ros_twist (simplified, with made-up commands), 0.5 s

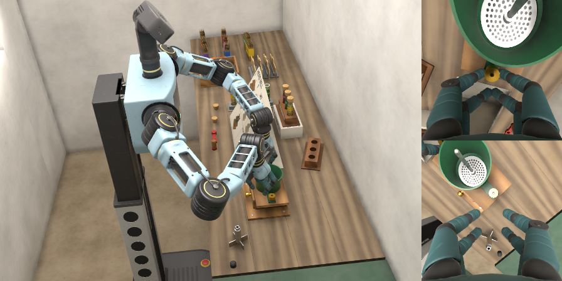R 383 -171 988, 14 15 -98, 72 -69 0, 36, tips 18 -26 131, 19 26 131, -19 26 131, -19 -26 131. L 419 53 904, 1 1 -100, -96 -28 -1, 19, tips 19 18 130, 19 -17 131, -19 -6 127, -19 6 127. Base. Camera 211 -1458 2175, 1 80 -60, 99 -7 -8

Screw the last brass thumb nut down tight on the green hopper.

right_twist: {linear: {x: 0.000, y: 0.000, z: 0.000}, angular: {x: 0.00, y: 0.00, z: 0.00}}
right_gripper: {position: 0.036}
right_thumb: {thumb_x: 0.000, thumb_y: 0.000, thumb_z: 0.000}
right_index: {index_x: 0.000, index_y: 0.000, index_z: 0.000}
right_middle: {middle_x: 0.000, middle_y: 0.000, middle_z: 0.000}
right_ring: {ring_x: 0.000, ring_y: 0.000, ring_z: 0.000}
left_twist: {linear: {x: 0.009, y: 0.001, z: 0.002}, angular: {x: 0.00, y: 0.00, z: -0.38}}
left_gripper: {position: 0.004}
left_thumb: {thumb_x: 0.000, thumb_y: 0.000, thumb_z: 0.000}
left_index: {index_x: 0.000, index_y: 0.000, index_z: 0.000}
left_middle: {middle_x: 0.000, middle_y: 0.000, middle_z: 0.000}
left_ring: {ring_x: 0.000, ring_y: 0.000, ring_z: 0.000}
cmd_vel: {linear: {x: 0.000, y: 0.000}, angular: {z: 0.000}}
